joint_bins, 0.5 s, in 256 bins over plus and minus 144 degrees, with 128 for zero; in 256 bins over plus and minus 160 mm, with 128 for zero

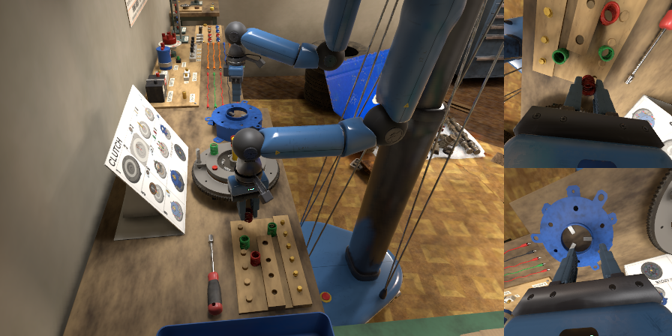R joints 14 -2 108 0 -106 -6, 409 -298 166, 0 0 -100, 14 99 0, 42. L joints 1 -3 94 0 -91 -80, 414 224 79, 0 0 -100, 98 20 0, 24. Torso joints 836. Base. Camera 476 855 742, -9 -78 -63, -99 10 1

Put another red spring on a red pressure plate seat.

128 128 128 128 128 128 113 114 137 125 128 122 142 38 128 128 128 128
